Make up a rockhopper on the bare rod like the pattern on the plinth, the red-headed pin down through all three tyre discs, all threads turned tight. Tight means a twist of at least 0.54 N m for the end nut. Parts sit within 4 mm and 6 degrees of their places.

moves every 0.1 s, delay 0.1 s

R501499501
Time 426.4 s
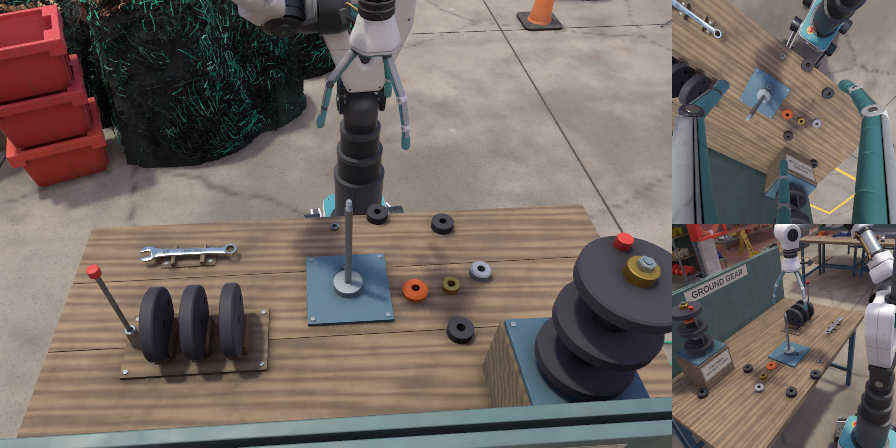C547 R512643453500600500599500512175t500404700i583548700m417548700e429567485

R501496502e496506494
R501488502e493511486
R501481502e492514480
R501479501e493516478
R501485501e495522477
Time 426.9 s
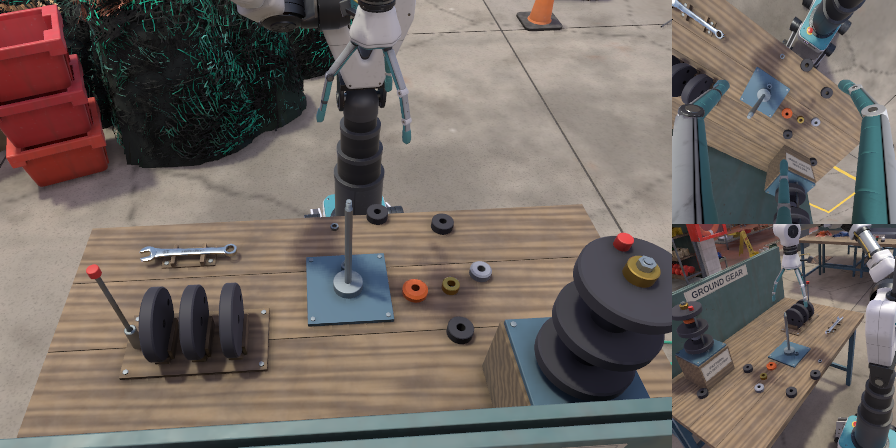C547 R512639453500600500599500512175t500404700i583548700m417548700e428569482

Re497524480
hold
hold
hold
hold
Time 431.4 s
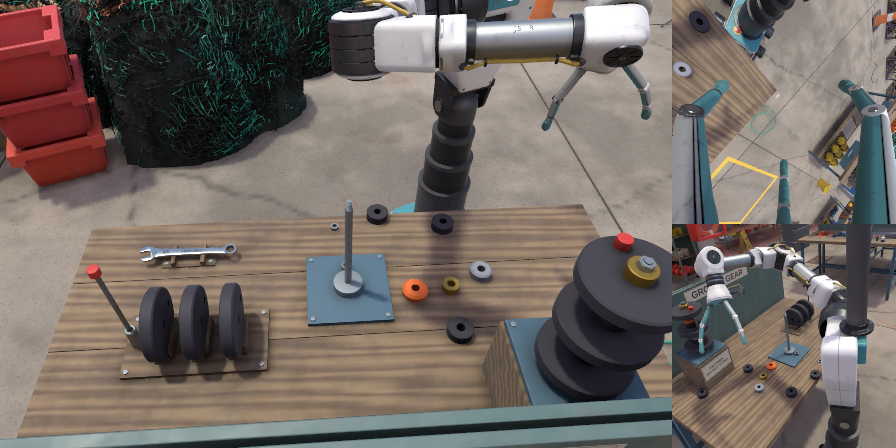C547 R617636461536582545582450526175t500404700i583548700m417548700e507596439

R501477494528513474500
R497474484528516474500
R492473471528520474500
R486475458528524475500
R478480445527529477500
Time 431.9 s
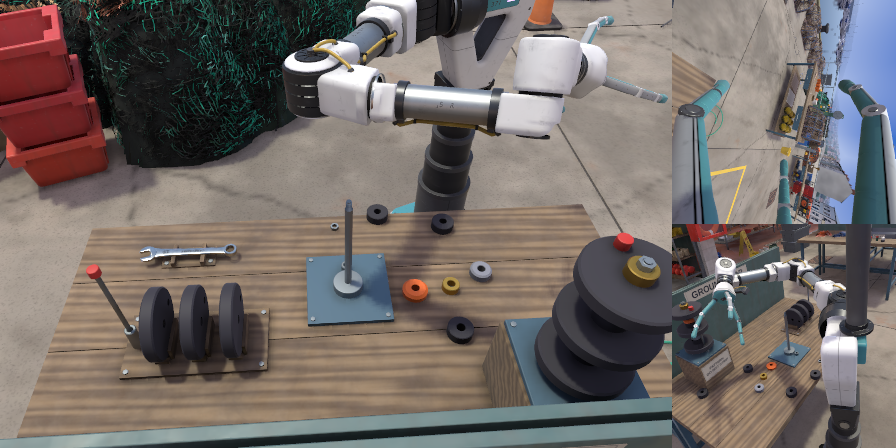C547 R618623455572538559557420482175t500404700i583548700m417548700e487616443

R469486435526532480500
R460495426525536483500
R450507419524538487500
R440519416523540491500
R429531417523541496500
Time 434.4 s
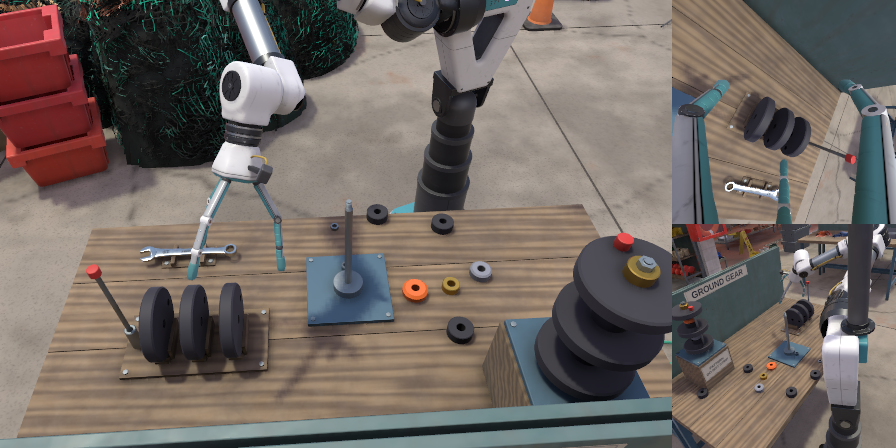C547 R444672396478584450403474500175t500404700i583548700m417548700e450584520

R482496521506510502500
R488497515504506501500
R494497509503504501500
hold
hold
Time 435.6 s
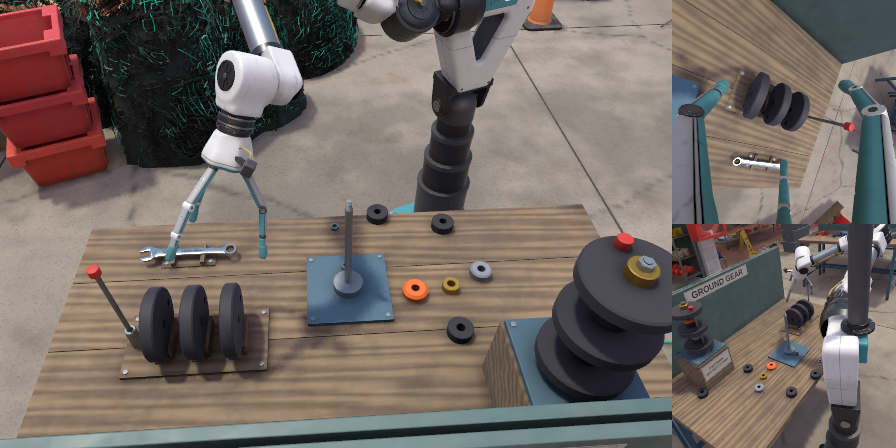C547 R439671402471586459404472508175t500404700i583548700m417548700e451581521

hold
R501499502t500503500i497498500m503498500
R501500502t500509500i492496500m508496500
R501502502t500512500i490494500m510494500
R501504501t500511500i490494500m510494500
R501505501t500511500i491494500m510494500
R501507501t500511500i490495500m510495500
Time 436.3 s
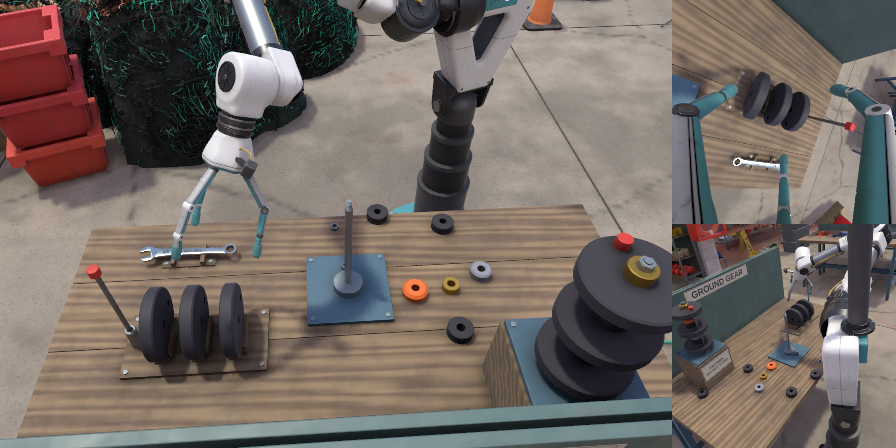C547 R439673402471586459404472508148t500419700i570540700m431540700e451582521

R501508501t500511500i490495500m510495500
R501508501t500511500i490495500m510494500
R501508501t500511500i491494500m509494500
R501508501t500511500i491494500m510494500
R501508502t500511500i490494500m510494500
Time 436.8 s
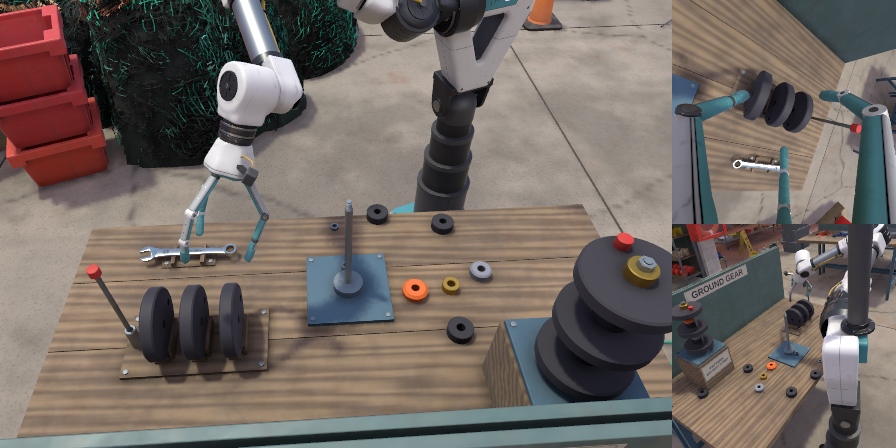C547 R439676402471586459404472508116t500436700i556532700m444532700e450583520

R501508502t500511500i490494500m510494500
R501508502t500511500i490494500m510494500
R501508501499500500500t500512500i490494500m510494500
R501508501t500512500i490494500m510494500
R501508501t500512500i490494500m510494500
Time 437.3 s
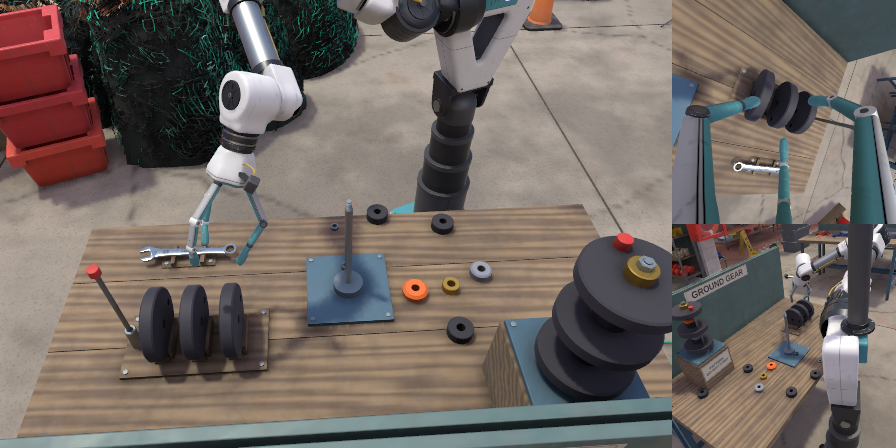C547 R439680402471586458404472508079t500454700i541523700m460523700e450584519

R501508501t500501500i499499500m501499500
R501508501t500510498i488493498m512493498
R501508501t500503500i498499500m502499500
R501508502t500505500i495498500m504498500
R501508501t500508499i489494498m511494498
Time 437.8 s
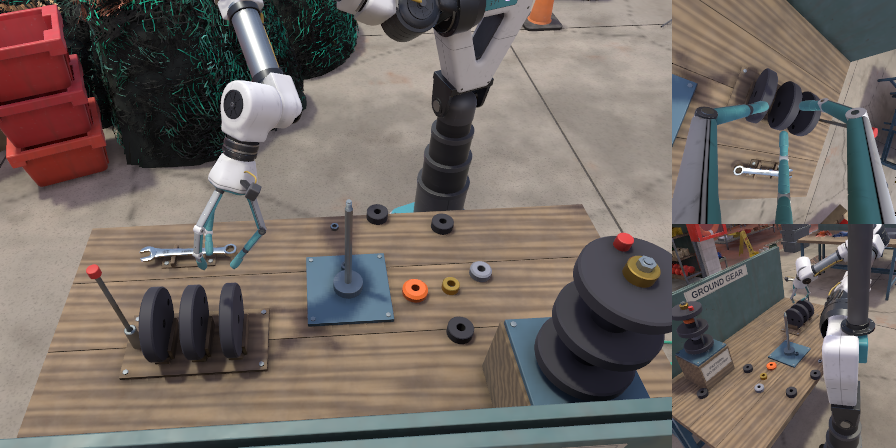C547 R439685402471586458404472508056t500465699i530517699m470517699e449586518

R501508501t500501500i499500500m501500500
R501508501
R501508501t500495501
R501508502
R501508501
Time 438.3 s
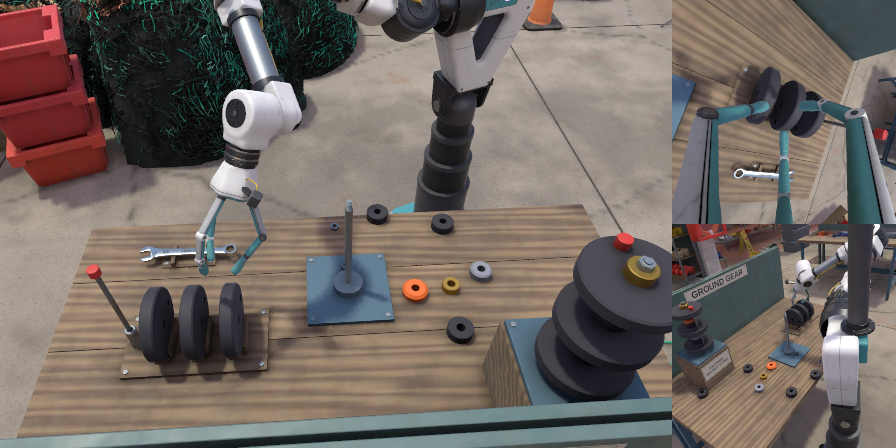C547 R439689402471586458404472508054t500466699i529517699m471517699e448587516

R501508501
R501507501m499500500
R500506502
R500505502
hold
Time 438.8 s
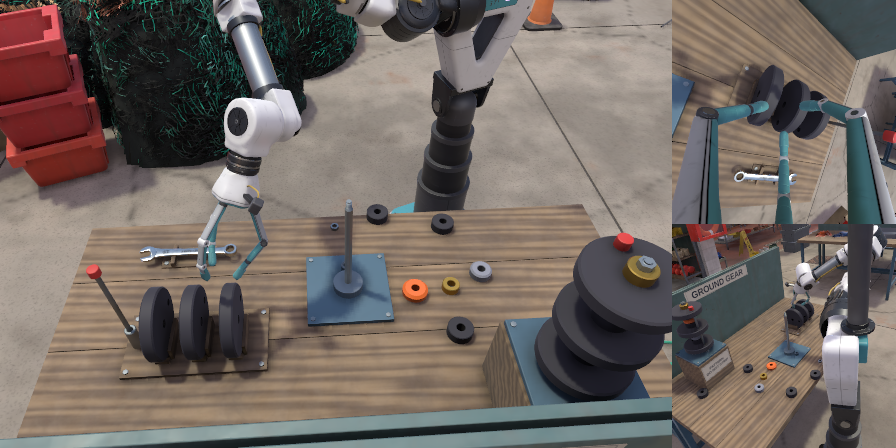C547 R439693402471586458404472508054t500466699i529517699m471517699e448589515

R501502501
hold
hold
hold
R501502500
R501507497
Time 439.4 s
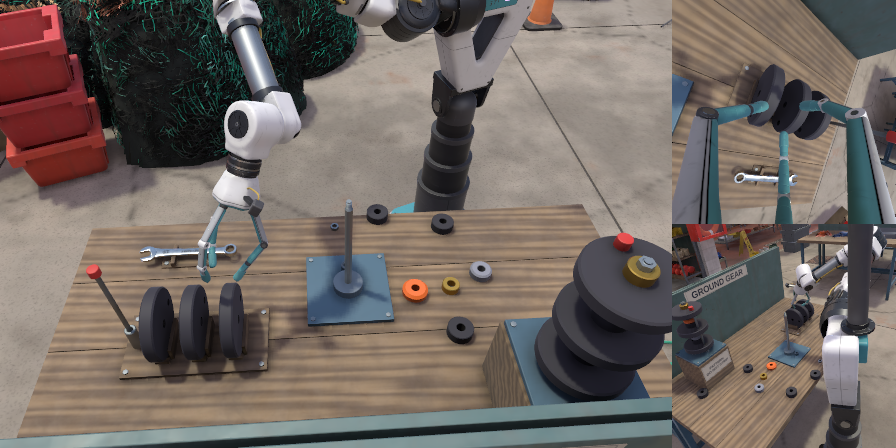C547 R439694402471586458404472508054t500466699i529517699m471517699e448589515

R502516493
R502523490
R502528488
R502529487
R501526488
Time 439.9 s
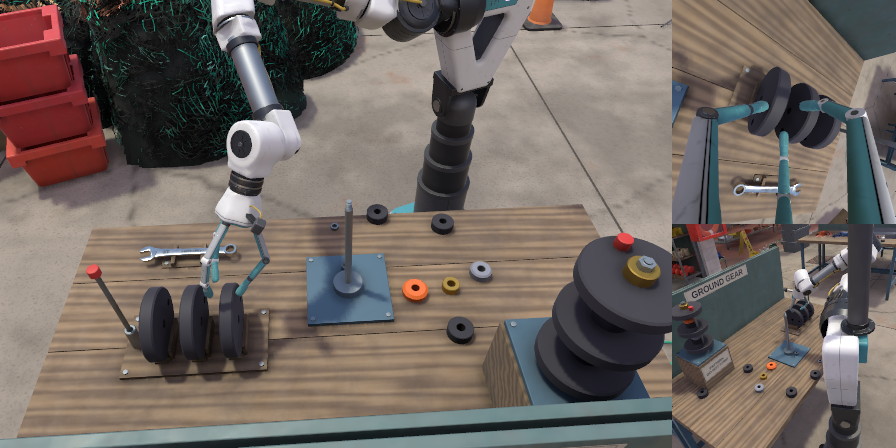C547 R439703398471586458404472508055t500466699i529517699m471517699e447594510

R501521490500500500500
R501513494
R501507497
hold
R501500501
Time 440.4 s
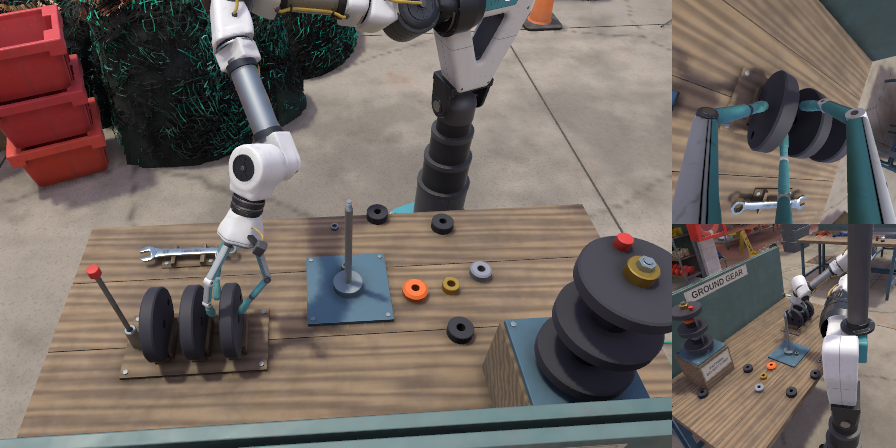C547 R440711394471586458404472508055t500466699i529517699m471517699e446601504

R501499501
Rt500505500i496498500m504498500
hold
Rt500505500i496497500m504498500
Rt500505500i496497500m504498500
Rt500499500i496497500m504498500
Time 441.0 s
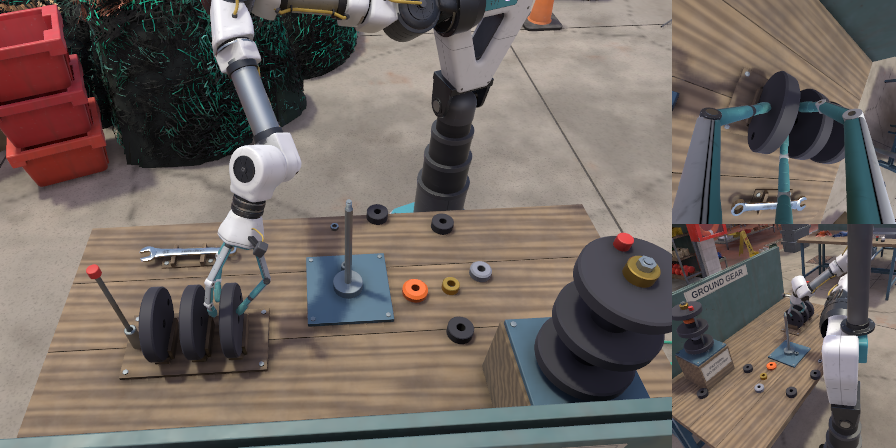C547 R440711394471586458404472508046t500470700i525515699m474515699e446601504

Rt500499500i496498500m504498500
Ri496498500m504498500
Ri496498500m504498500
Ri496498500m504498500
Ri496498500m504498500
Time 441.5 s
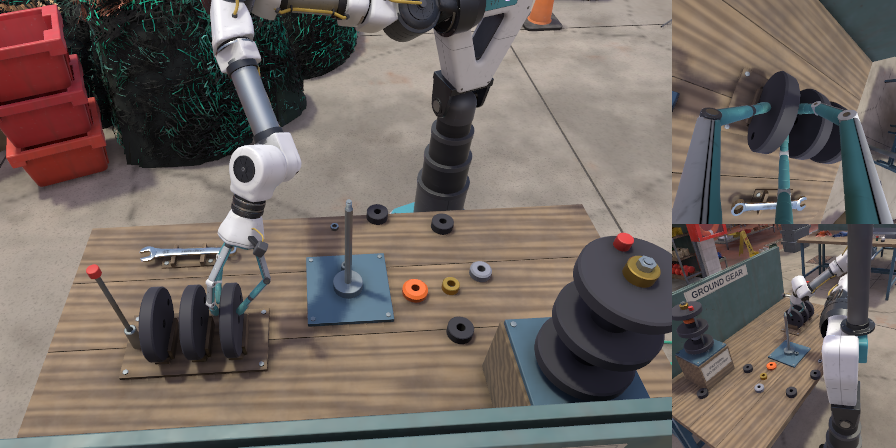C547 R440711394471586458404472508037t500470700i520511699m480512699e446601504

Ri496498500m504498500
Ri496498500m504498500
Ri496498500m504498500
Ri496497500m504497500
Ri496497500m504497500
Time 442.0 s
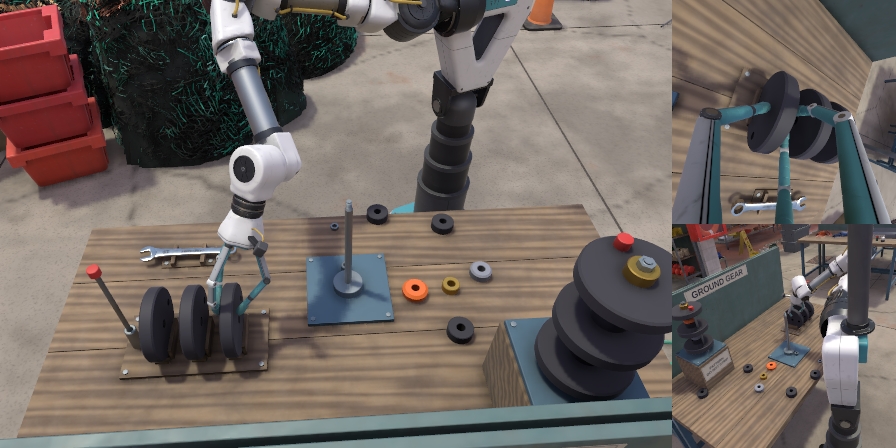C547 R440711394471586458404472508029t500470700i514509700m486509699e446601504

Ri496497500m504497500
Ri495496500m504497500
Ri495496500m505496500
Ri494496499m505496499
Rt500501500i494496499m506496499
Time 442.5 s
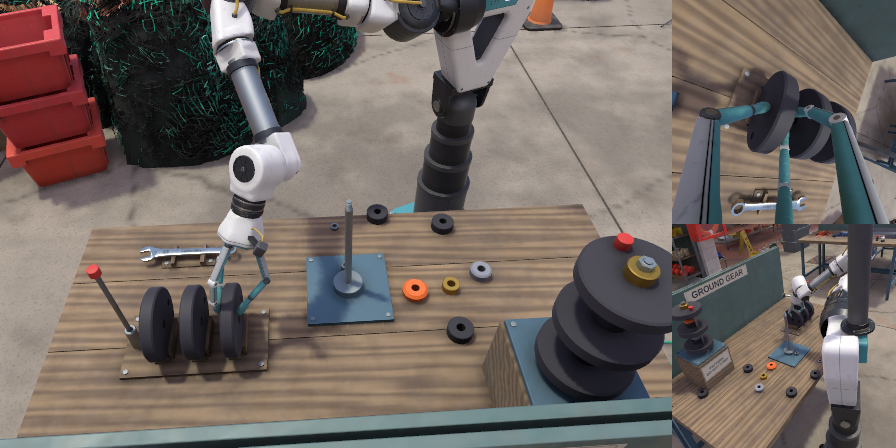C547 R440711394471586458404472508023t500469700i510506701m490507700e446601504

Ri494495499m506496499
Ri494495499
Ri497497499m502498499
Rt500515496i484489491m515490492
Rt500527492i470481482m530482483
Rt500536488i460476474m539476475
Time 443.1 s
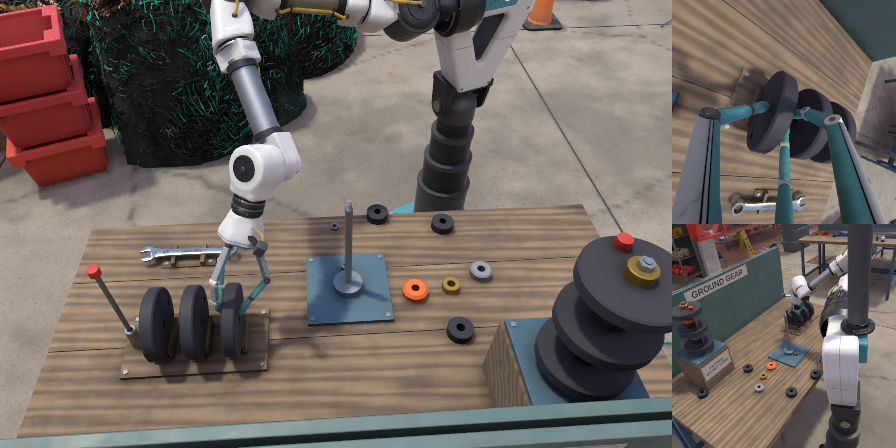C547 R440711394472586458404472508017t500468700i505504700m494505700e446601504

Ri462476475
hold
Rt500533489
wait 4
R500497502
hold
hold
R500494502
R500491502
R501483502
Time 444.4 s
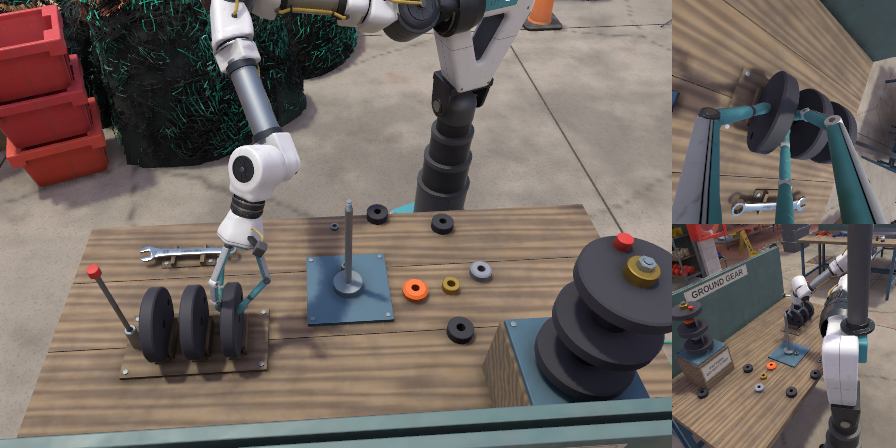C547 R440711394472586458404473508014t500471698i503504699m496504699e446601504

R502475502500501500500
R505465504499503498500
R508458507498507494500
R513455511496512489500
R519456516495517484500
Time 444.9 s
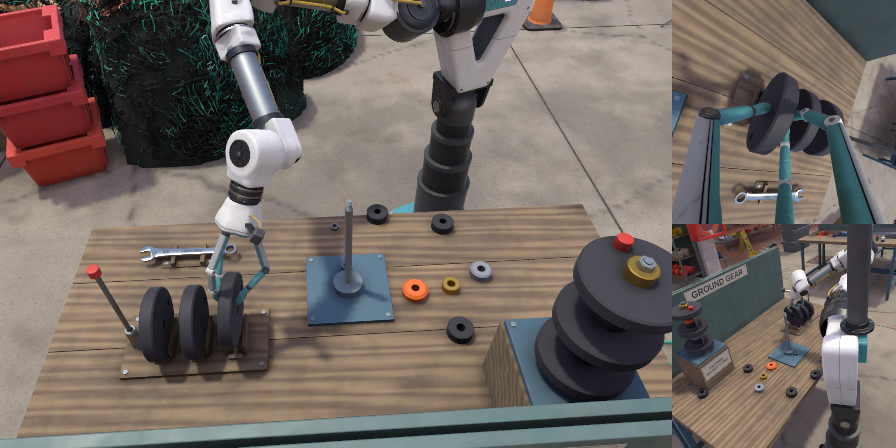C547 R441699395473587459404477513014t500471698i503504699m496504699e447595510

R525459520494521478500
R529460524493523473500
R531459527491522468500
R533457530489519465500
R533453531486514463500e501507565
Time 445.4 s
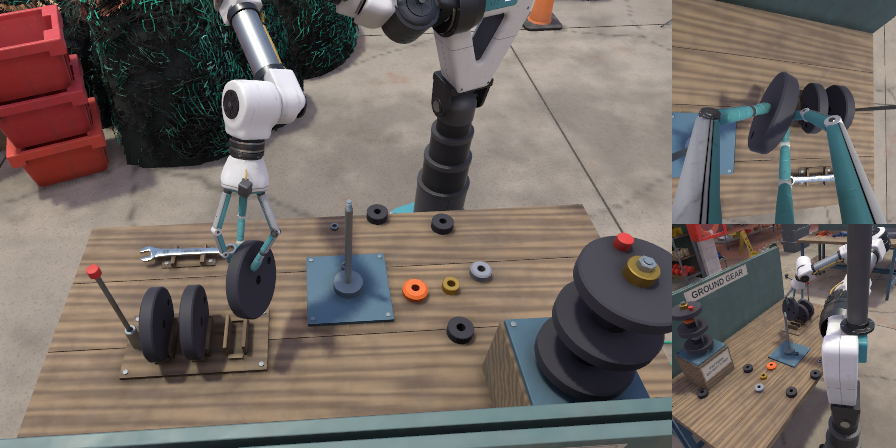C547 R453682404493589455411514543014t500471698i503504699m496504699e447588528

R533451532484509462500e501521570
R533452532483504461500e499542570
R533459532483500461500e498562563
R534472530485494461500e496581550
R533487528486489462500e497593534
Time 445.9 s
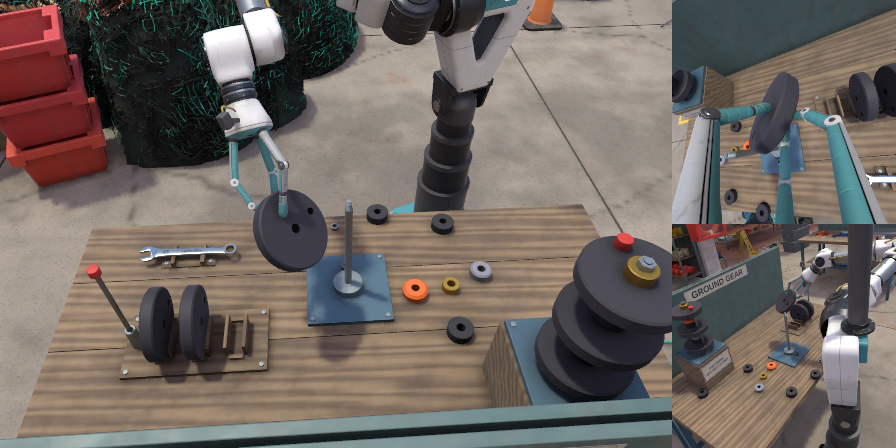C547 R470662416533569435440568541014t500471698i503504699m496505699e448605558

R532504525489483464500e497598512
R531517522490479467500
R528523518492478472500
R524523514493480477500
R518517510495485483500
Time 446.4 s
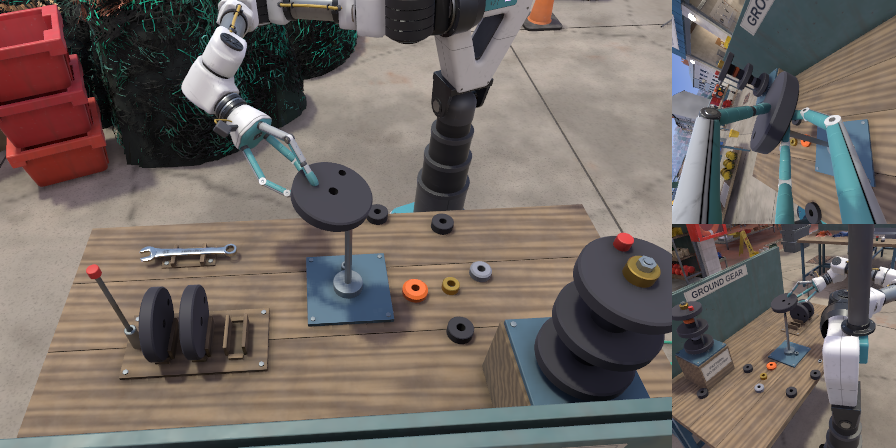C547 R485664427574532441473595518013t500472698i504504699m497505698e448640559

R513511507497490489500
R508505504499495494500
hold
R502499501500499499500
R501498501
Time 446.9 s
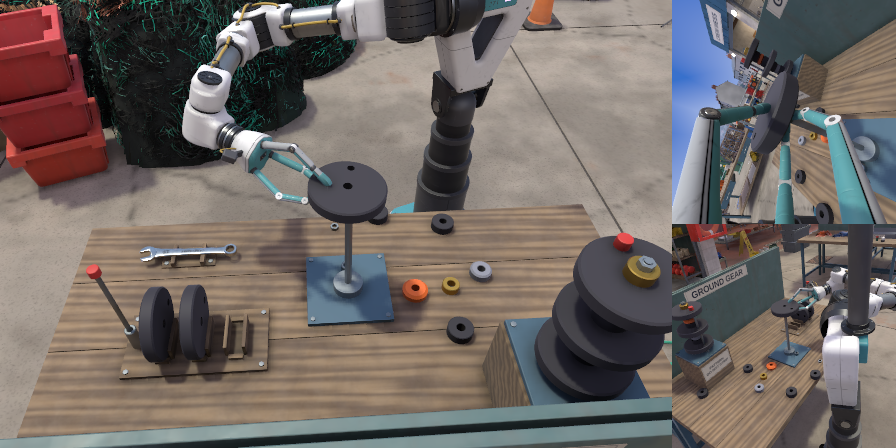C547 R489668429584520450484598512013t500472698i504504699m497505698e448647556

hold
R501498501
R501499500500499498500
R502500500500499497500
R502502499500498495500
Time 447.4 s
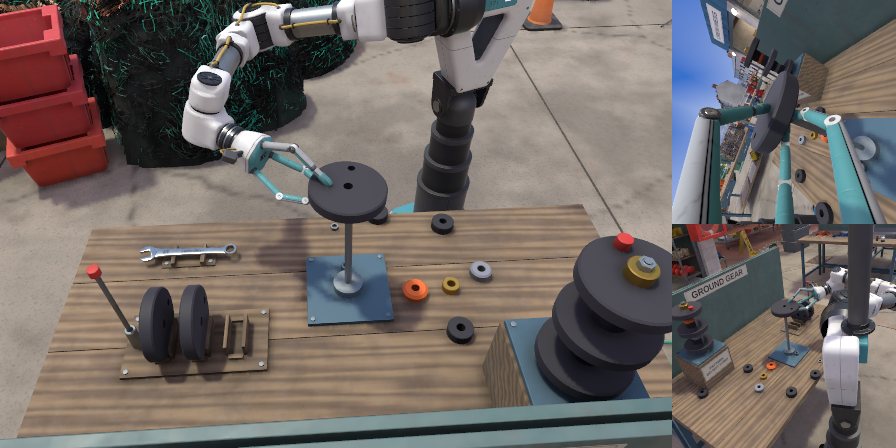C547 R490668429585520450484598512013t500472698i504504699m497505698e448647556

R503505499500497495500
R503508499500497495500
R502512499
R502517500
R501523500500499499500
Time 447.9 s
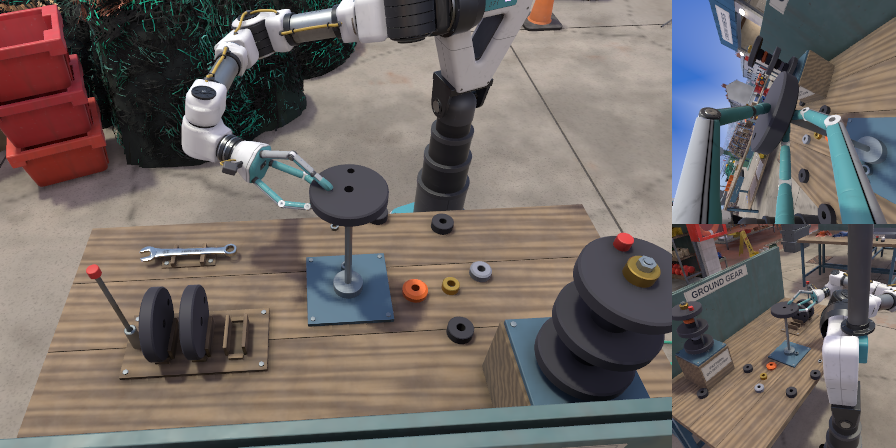C547 R490671429587515453490599512013t500472698i504504699m497505698e448650552

R501534499500497499500e501516485
R501544498500496500500e501520478
R501552497500495500500
R501556497500494500500
R501558498500494500500e503525467
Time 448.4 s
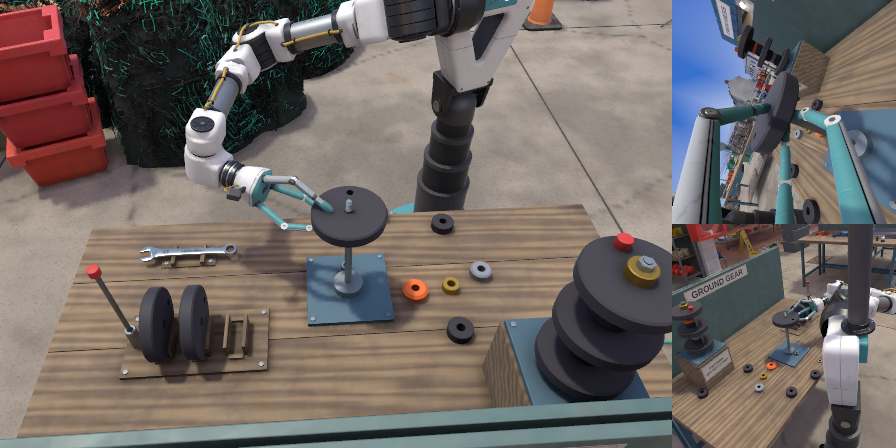C547 R490690428590514458490599511013t500472698i504504699m497505698e448657544

R500558498500494500500e510536468
R501557498500494500500e513538468
R501557498500495501500e516540468
R502555498501496503500e517535471
R502551499502497504500e515527476
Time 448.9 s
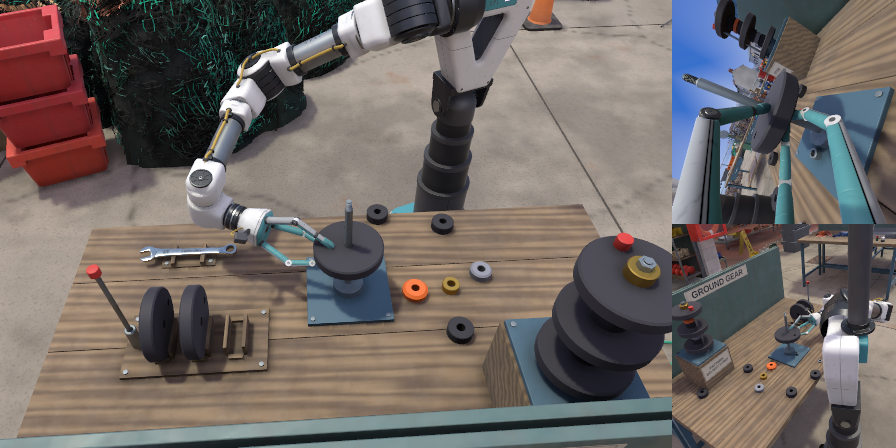C547 R490713427593514465489599510013t500472698i504504699m497505698e452669534

R502541500502498505500e511518480
R502533501502499505500e507511485
R502523501501500505500e503506490
R502515501501500504500e502502493
R502508501501500504500
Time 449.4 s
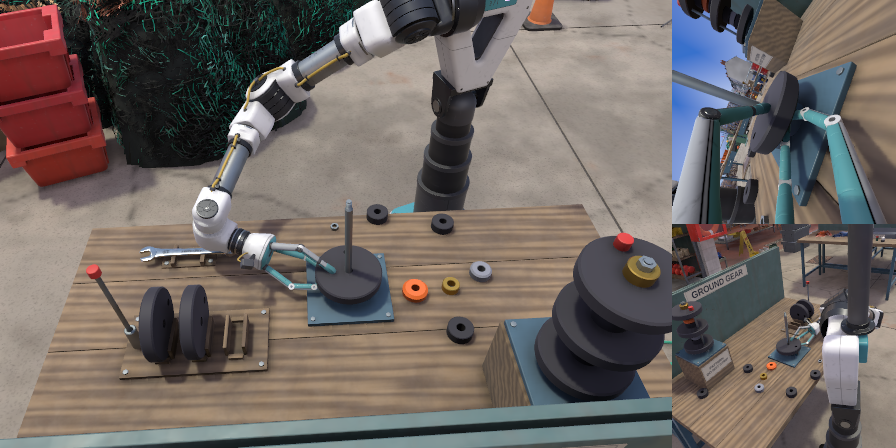C547 R490733427592521468482598512013t500471698i504504699m497505698e456677527

R502503501501500503500
hold
hold
hold
R501498501500500500500
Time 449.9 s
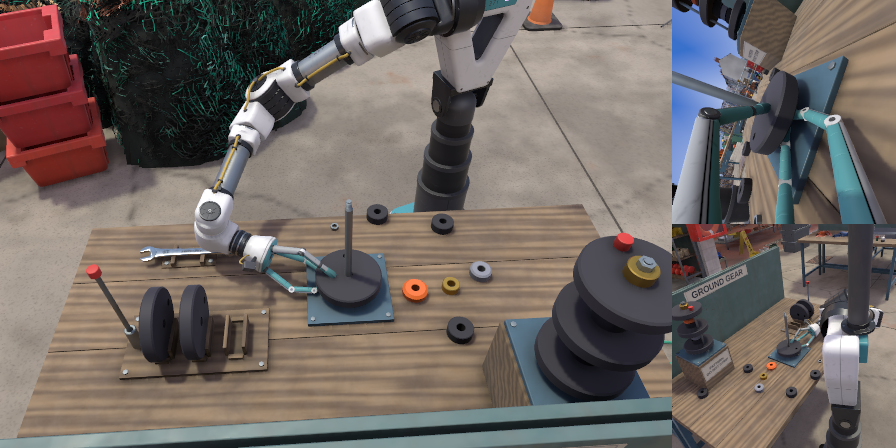C547 R490735427592524469479597513013t500471698i504504699m497505698e456677527

hold
hold
R501498501500500500500
hold
hold
R501498501500500500500m535476477
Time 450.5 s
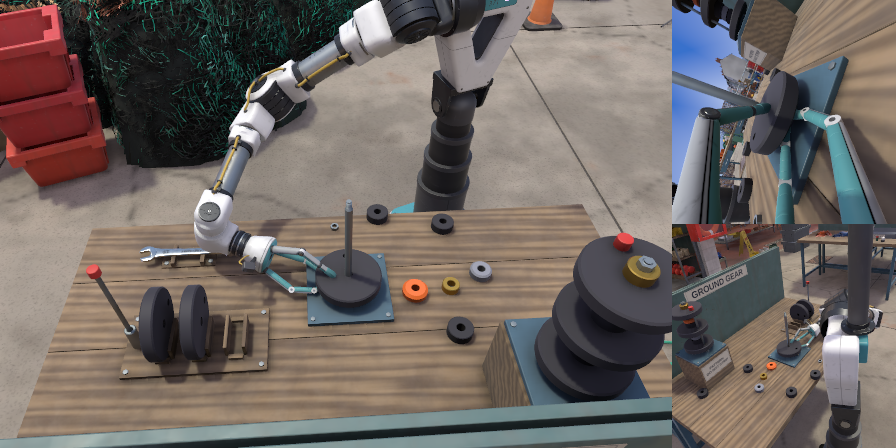C547 R490735427592523469480597513013t500471698i504504699m497505698e456677527

Ri463476475
Ri464476475m534476477
R501498501500500500500m533476477
Ri465476475
Rm532476477
R501499501500500501500t500526492i473480482m525480483
R502499501501500502500t500510498i492492495m507492495
R503499501501500504500t500499500i506500501m494500500
R503498501501501504500t500499500i507500501m493501501
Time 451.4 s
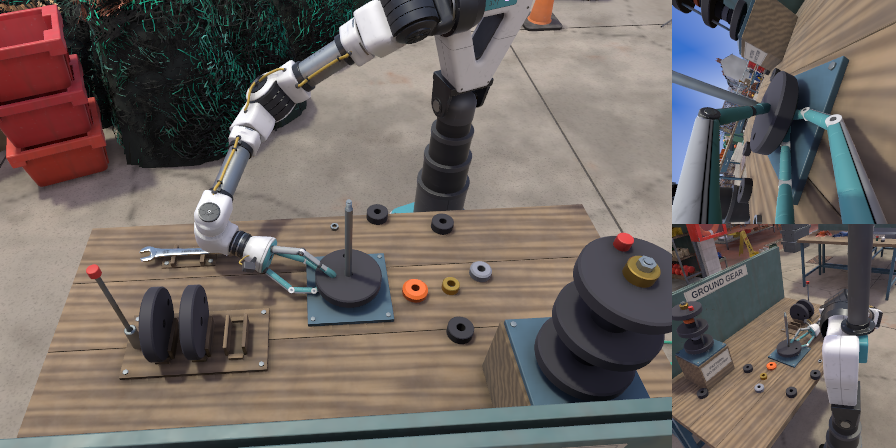C547 R490735427592523469480597513014t500471698i505504699m497505698e456677527

R503497500501501504500t500499500i507500501m492501501
R503496500501500503500t500499500i504500500m494500501
R503495500501500503500t500495500i505502499m491502501
R503494500501500503500t500487500i514508499m479507502
R503494500t500488501i521512500m470511503
